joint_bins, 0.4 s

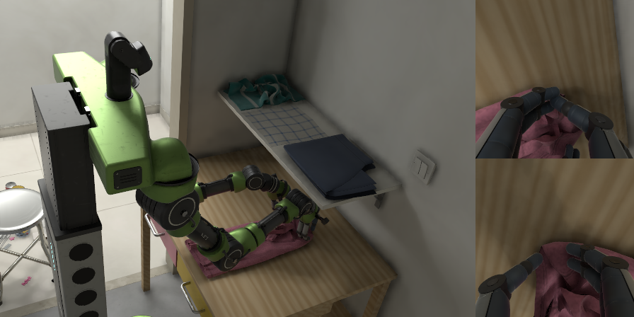R joints -15 29 70 5 -48 168, 733 -43 792, 21 0 -98, -89 -41 -20, 32, tips 0 -25 146, 12 24 147, -12 24 147. L joints -12 16 88 6 -39 161, 707 90 811, 44 0 -90, 82 -41 40, 0, tips 0 2 141, 12 -2 144, -12 -6 145. Torso joints 548. Base. Camera -272 -1109 2104, 42 70 -58, 89 -45 10

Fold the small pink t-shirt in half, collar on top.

130 146 98 135 118 128 66 128 128 128 128 128 128 128 128 128 128 128 128 128 128 128 0 128 128 128 128 128 128 128 128 128 128 128 128 128
